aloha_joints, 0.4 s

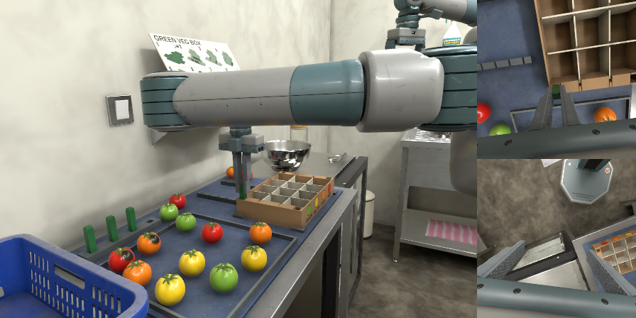R joints 124 49 -93 112 -61 102 -114, 490 -255 380, 0 0 -100, 0 100 0, 128. L joints 90 54 -94 108 -92 87 -5, 576 318 97, 0 1 -100, -86 -51 0, 15. Torso joints 767. Base. Camera -189 709 405, 87 -43 -24, -46 -89 -5
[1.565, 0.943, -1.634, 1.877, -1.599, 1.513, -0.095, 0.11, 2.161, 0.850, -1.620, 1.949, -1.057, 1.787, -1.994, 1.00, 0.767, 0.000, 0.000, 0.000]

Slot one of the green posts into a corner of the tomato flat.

[1.534, 0.941, -1.643, 1.870, -1.625, 1.482, -0.098, 0.00, 2.160, 0.847, -1.620, 1.944, -1.058, 1.788, -1.997, 1.00, 0.767, 0.000, 0.000, 0.000]
